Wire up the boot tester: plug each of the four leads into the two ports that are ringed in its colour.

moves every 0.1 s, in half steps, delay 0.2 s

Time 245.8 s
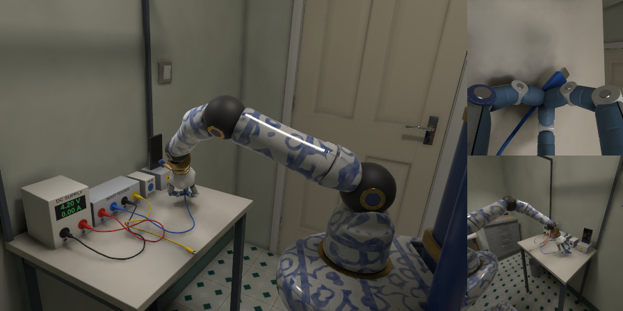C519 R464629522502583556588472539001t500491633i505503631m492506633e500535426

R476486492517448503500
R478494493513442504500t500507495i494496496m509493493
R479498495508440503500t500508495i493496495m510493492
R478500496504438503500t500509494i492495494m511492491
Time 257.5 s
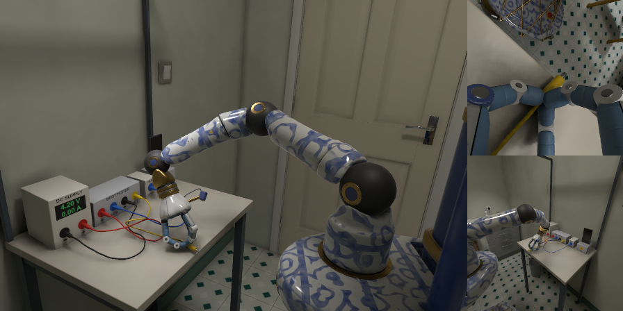C519 R477634449543583464477472407002t500490632i506503629m492506633e523547472

R534482588499428498500t500507496i495498497m509493493
R533488582501422497500t500507495i494497496m510493492
R529490575501422497500t500508495m511492491
R526492568503422496500e507482501
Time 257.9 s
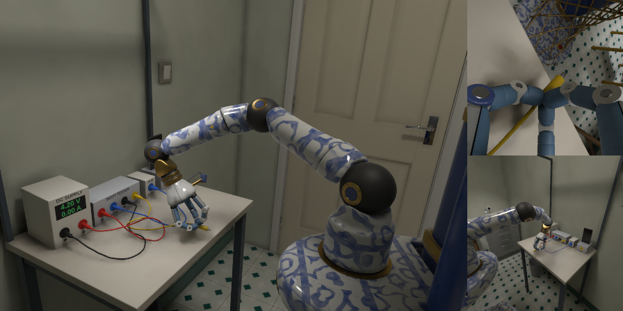C519 R484629467555582486519471406001t500490633i506503630m492506633e524544471

R520494566503422496500i494497496e515478503
R515496560503422496500e520472503
R512496559503424496500
R508496556504426498500
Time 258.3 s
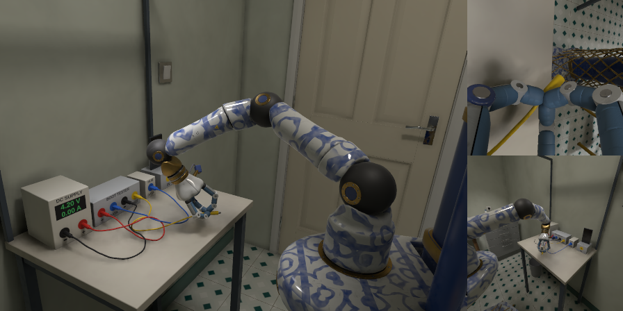C519 R489627481557581515561470427001t500491633i506503630m493506633e526541472

R506496555504426498500
R501496551509430495500
R495498547512434494500e523476502
R491498545514436493500e524480503
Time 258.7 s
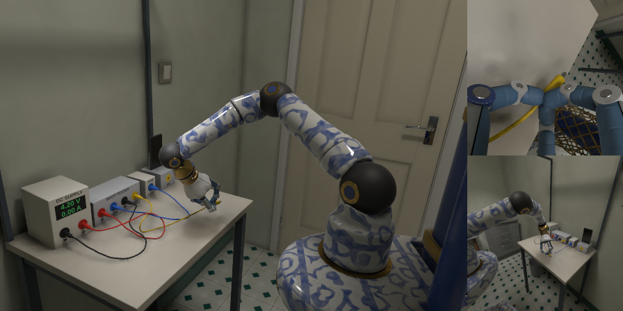C519 R490626496540578548592468476001t500491633i506503630m493506633e533532473

R491498545515440495500e526478503
R487498545514440497500e531478504
R482496545512440501500e542478508
R479496547508440503500
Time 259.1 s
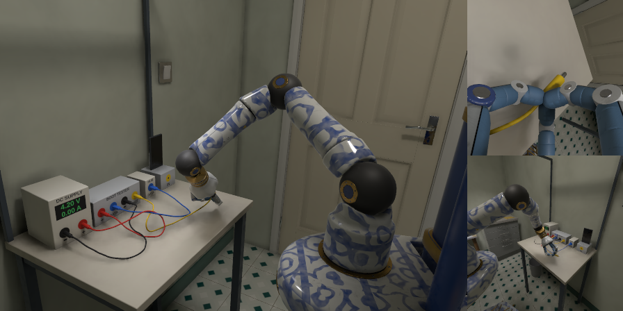C519 R488626506516571569592464516001t500491633i506503630m493506633e539527473

R475496548504440503500
R472498550500440500500
R466498553498438501500
R460498558496438500500e557504523
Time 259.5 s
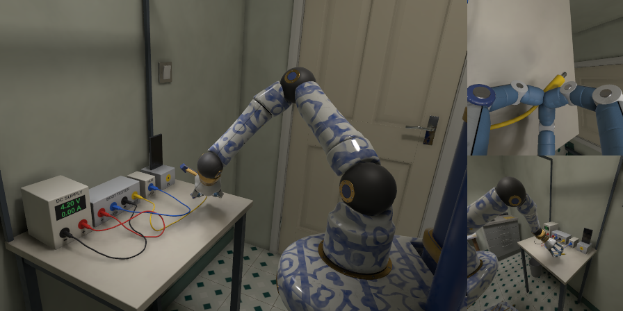C519 R482625516484568572576462553001t500491633i506503630m493506633e549524475

R455498561493438499500
R445500568491438496500
R440504576491440496500
R433506572495450498500
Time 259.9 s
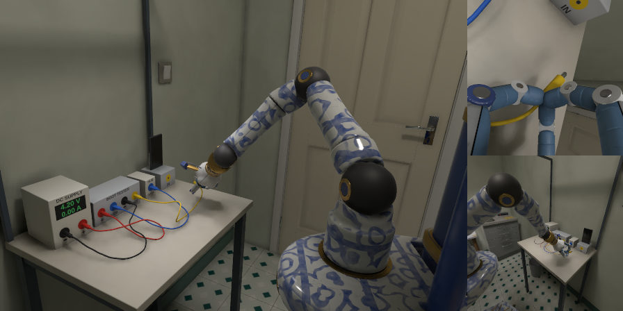C519 R472626528456571555544464582001t500491633i506503630m493506633e555525479

R433504563497464499500
R439506547498478501500
R452508529500490500500
R477508516
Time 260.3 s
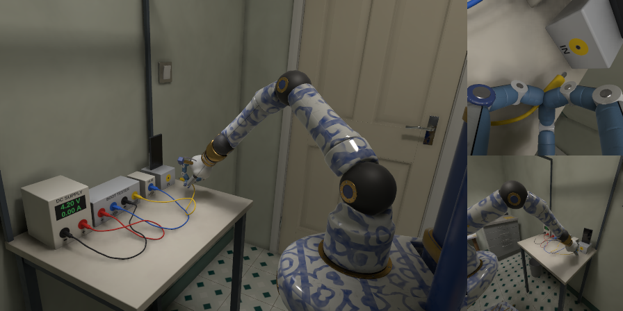C519 R459628541443575534513467593001t500491633i506503630m493506633e534531472

Rt500507495i495497497m509493492
Rt500506496i496498498m508493493
R498498501
hold
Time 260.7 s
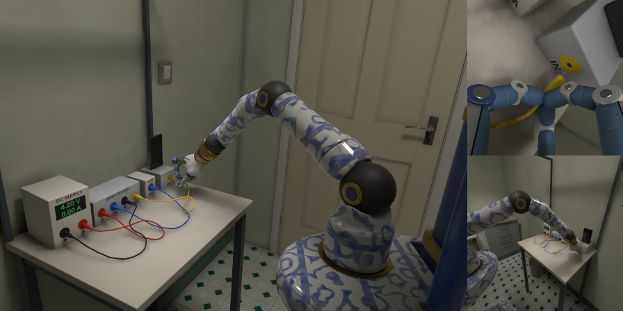C519 R455630544443575533511467594001t500491633i506503630m493506633e531534472

hold
hold
hold
hold
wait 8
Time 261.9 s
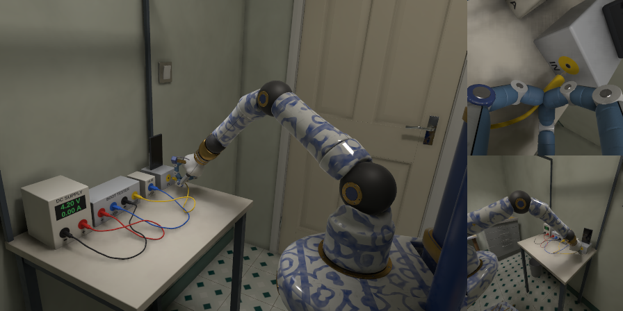C519 R454629544443575533511467594001t500491633i506503630m493506634e530534472

hold
R490502503496498497500
R482502505496496493500
R482502505
R492502506499500498500
R496502506
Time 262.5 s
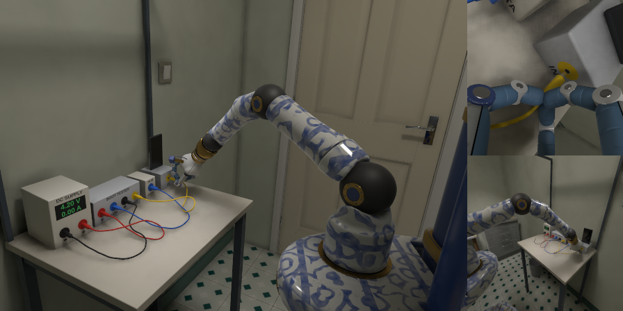C519 R452630545444577531508468594001t500491633i506503630m493506634e525537469

R495502503
R492500502
R493498504m509493493
R493498504t500507495i495497497m510493492
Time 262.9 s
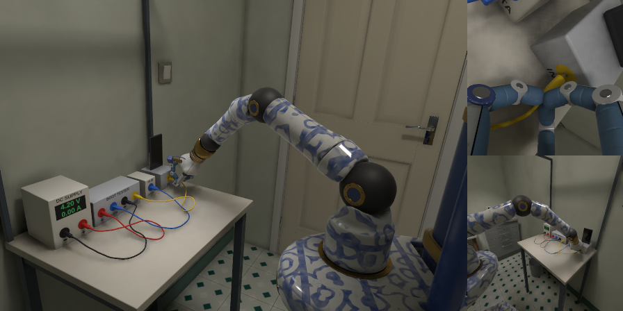C519 R451630546445577531508468594001t500490633i506503630m492506634e524539469

Rt500508495i494497496m511492491
R496498500
hold
R496500500t500510493i492496494m513491489
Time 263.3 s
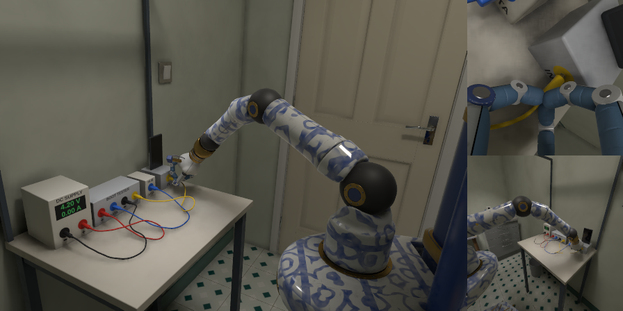C519 R451630546445577531509468594001t500490633i505503630m492506634e524539469

R487500502t500514489i486493488m519488482
R481500503t500516488i485492486m520487480
R476500506
R476500506m521487480
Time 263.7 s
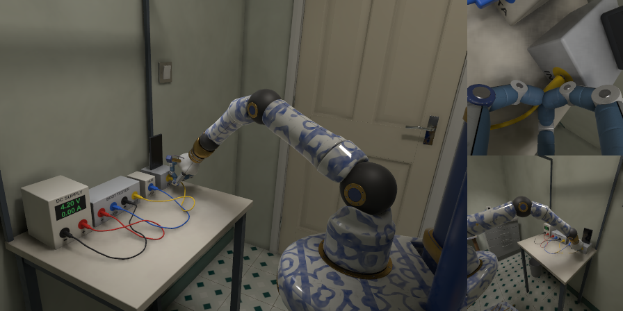C519 R449630546445577531509468594000t500491633i505503629m492506633e523540469

R475500504
hold
R485500501
R493500499
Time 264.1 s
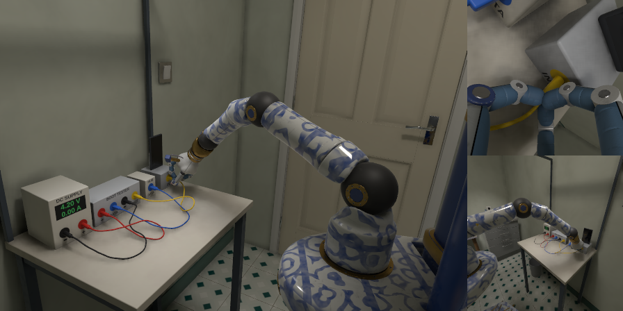C519 R449630547445578531509468594001t500490633i504502629m492506633e522541469

R499500498
R503500496
hold
R500500496
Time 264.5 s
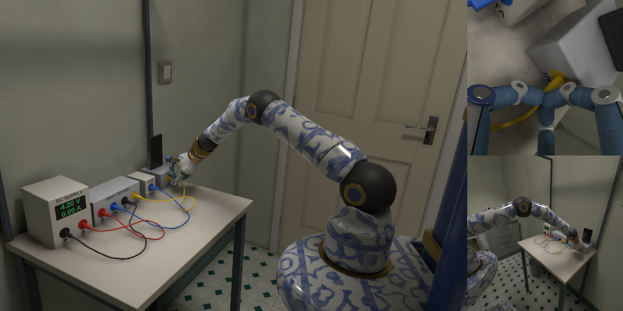C519 R449630546445577531509468594000t500491633i505503630m492506634e523540469

Rt500514489i486492488m520487482
Rt500515487i485491486m521485479
Rt500515488m521486480
R504500498t500506494i493496494m512491488
R507500496t500489502i512506505m492502501
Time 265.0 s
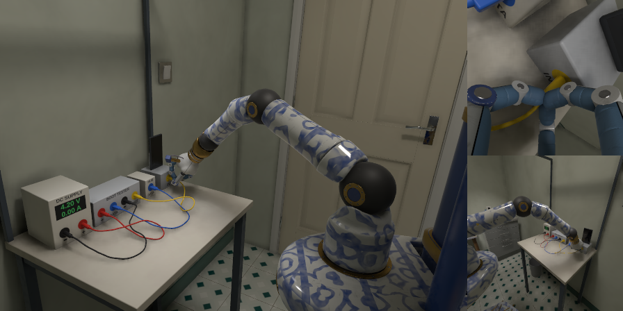C519 R449630546445577531509468594000t500491633i505503630m493507634e523539469

R509498495t500476506i526515509m477511505
R511494495t500474506i526516509m473513506
R509490495t500482503i519512505
R511486495i509505501m491505501
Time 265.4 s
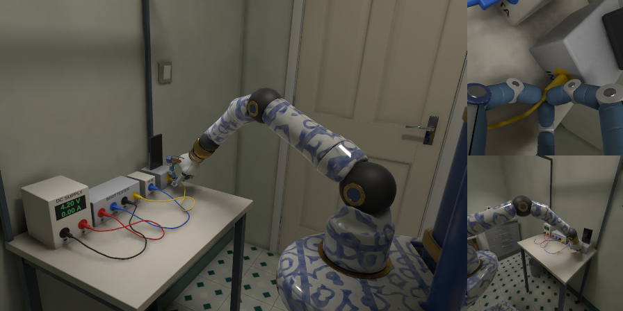C519 R451630545444577531508468594030t500476637i520511636m481512637e525538469

R514470493i503502500
R521454489i501500500
R536438482502500504500
R549430477505500509500
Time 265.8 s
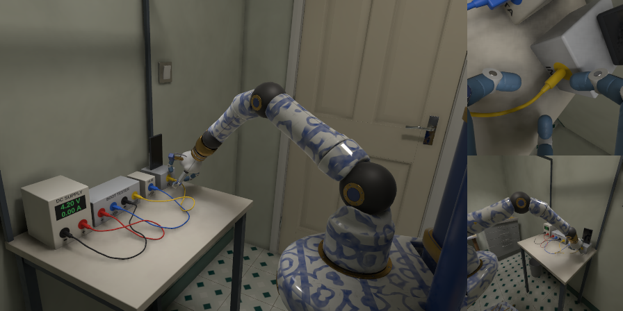C519 R453625544444577531509468594059t500464638i532519639m467519639e528531468

R561428474508500516500t500499501
R566432471511500521500e646440527
R564434472509500518500e641456520
R558438473505498511500e610464500
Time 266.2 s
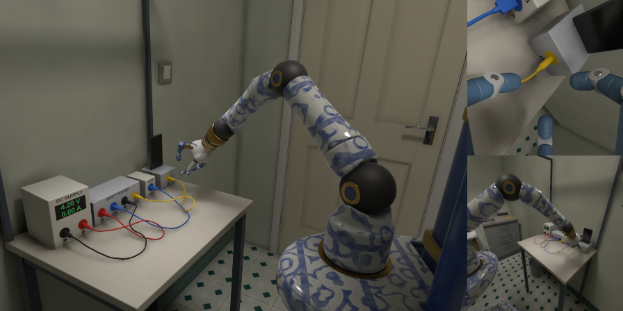C519 R464610539438570535512464593059t500463639i533519639m467519639e550516470

R545450475e567466482
R535462480e530466471
R519478488e509476478
R509492495e499490489
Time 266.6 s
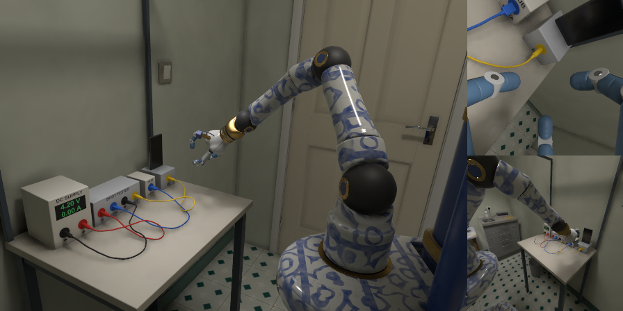C519 R475598533433564538514461591059t500463639i533519639m467519639e566508467

Re498498496
hold
hold
hold
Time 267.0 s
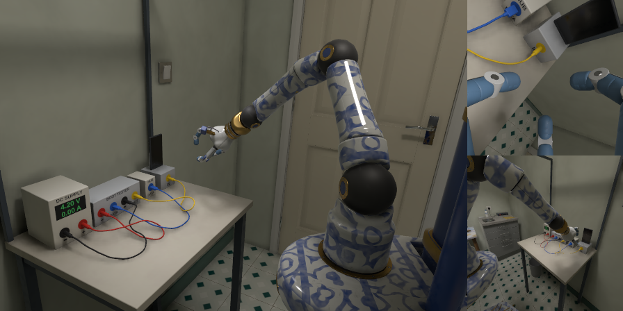C519 R477596532433564537514462591059t500463639i533519639m467519639e566506465

hold
hold
hold
R500500500
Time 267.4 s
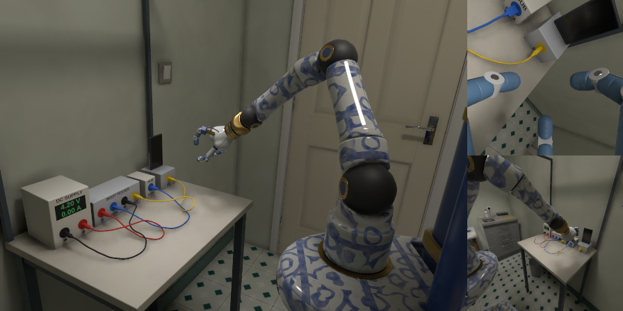C519 R477596532433564537514462591059t500463639i533519639m467519639e566507465

hold
hold
hold
hold
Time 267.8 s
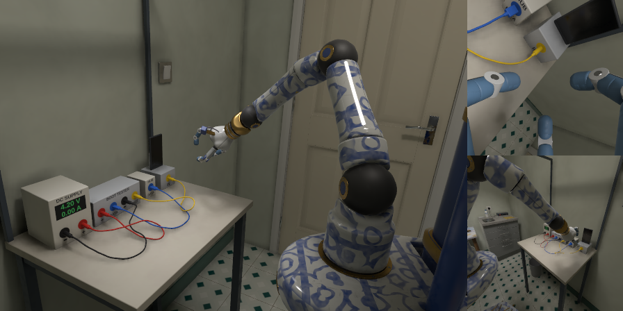C519 R477596532433564537514462591059t500463639i533519639m467519639e566507465

done
